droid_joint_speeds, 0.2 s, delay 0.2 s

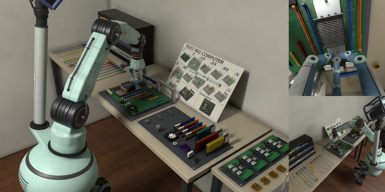R joints -28 30 82 -6 58 -18, 482 264 59, 0 0 -100, 65 76 0, 16, tips 0 -16 146, 14 8 146, -14 8 146. Torso joints 156. Base. Camera -385 -991 891, 50 69 -52, 81 -59 0

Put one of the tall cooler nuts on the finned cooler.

[0.00, 0.01, -0.01, -0.01, 0.01, 1.97, 0.99, 0.000, 0.000, 0.000, 0.000, 0.000, 0.000, 0.000, 0.000, 0.000, 0.000, 0.000, 0.000, 0.00]
